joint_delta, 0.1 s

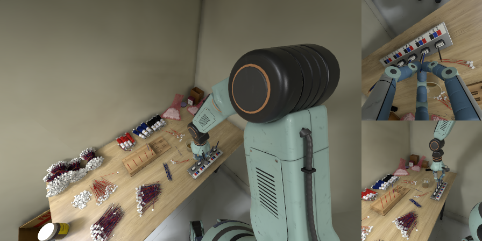R joints -17 27 123 -20 28 -33, 363 82 131, -3 -14 -99, 38 91 -14, 0, tips 0 -9 147, 6 4 147, -7 4 147. Torso joints 288. Base. Camera 49 206 796, 65 -3 -76, -5 -100 0

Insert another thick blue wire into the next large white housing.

R500501500500499500503t500497500i502501499m499500499 B500500500
